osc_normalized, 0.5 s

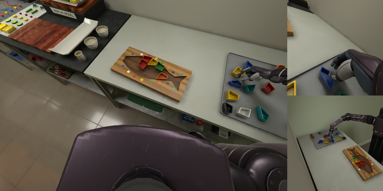R 472 -500 50, 1 28 -96, 99 13 5, 15, tips 13 26 105, 20 52 105, 5 53 105, -8 34 56, -18 33 50. Base. Camera 110 3 499, 41 5 -91, 11 -99 0

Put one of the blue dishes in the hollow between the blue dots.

[0.001, 0.002, -0.141, 0.000, 0.000, 0.000, 0.90, 0.000, 0.030, 0.000, 0.000, -0.036, 0.000, 0.000, -0.037, 0.001, 0.000, 0.000, 0.000, 0.000, 0.000, 0.000, 0.000, 0.000, 0.000]
